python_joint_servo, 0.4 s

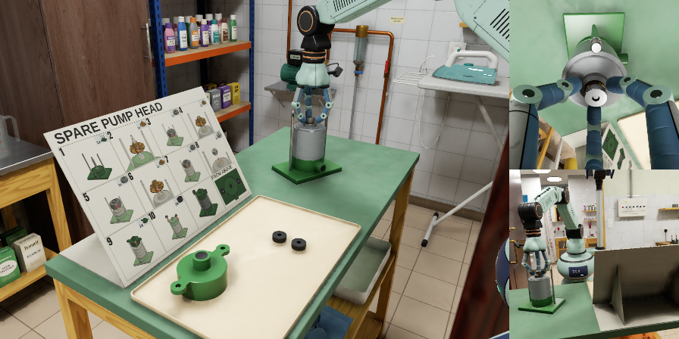R joints 19 40 67 3 66 -144, 567 -202 964, -1 0 -100, -55 84 1, 33, tips 0 -24 147, 21 12 147, -21 12 146. Torso joints 258. Base. Camera 147 805 1296, 46 -78 -42, -86 -51 1
arm.servo_j([0.340, 0.692, 1.167, 0.056, 1.149, -2.507])
arm.gripper.move(0.033)
arm.move_thumb(0.000, -0.024, 0.147)
arm.move_index(0.021, 0.012, 0.147)
arm.move_middle(-0.021, 0.012, 0.146)
torso.move(0.258)
base.move(0.000, 0.000, 0.000)

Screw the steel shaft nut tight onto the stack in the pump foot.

arm.servo_j([0.339, 0.692, 1.167, 0.055, 1.149, -2.606])
arm.gripper.move(0.026)
arm.move_thumb(0.000, -0.019, 0.147)
arm.move_index(0.016, 0.009, 0.147)
arm.move_middle(-0.016, 0.009, 0.146)
